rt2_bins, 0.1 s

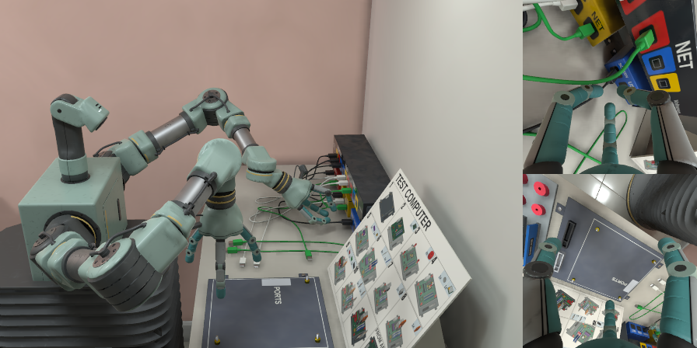R 388 -271 164, 0 0 -100, 0 100 0, 142, tips 0 -82 147, 71 41 147, -71 41 147. L 667 161 54, 80 0 -60, 60 0 80, 25, tips 0 20 146, 17 -10 146, -18 -10 145. Base. Camera 446 -1233 805, 2 91 -41, 100 -2 0

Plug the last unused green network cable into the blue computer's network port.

0 128 128 128 128 128 128 0 128 128 128 128 128 128 128 128 128 118 126 130 126 134 149 254 128 128 128 129 127 129 127 127 129 128 128 128
